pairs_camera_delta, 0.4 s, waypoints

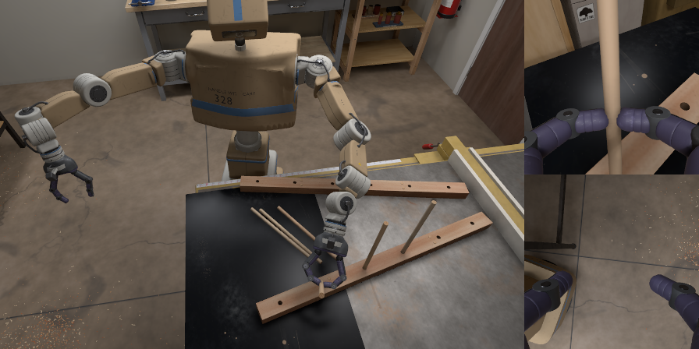R -604 71 1078, 16 82 54, -97 23 -6, 65, tips 0 -41 146, 0 41 147. L 159 306 889, -26 96 -13, -95 -22 22, 4, tips 0 11 128, 0 -9 130. Base. Camera 987, -2 -66 -75

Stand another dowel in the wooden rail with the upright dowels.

R: position x=+0 y=+0 z=+0 grip=+1 thumb thumb_x=+0 thumb_y=+0 thumb_z=+0 index index_x=+0 index_y=+0 index_z=+0 | L: position x=+8 y=+12 z=+8 rotation rx=+1.8 ry=+0.2 rz=-0.8 grip=-4 thumb thumb_x=+0 thumb_y=-16 thumb_z=-11 index index_x=+0 index_y=+27 index_z=-21 | base forward=+0 left=+0 turn_left=+0.0
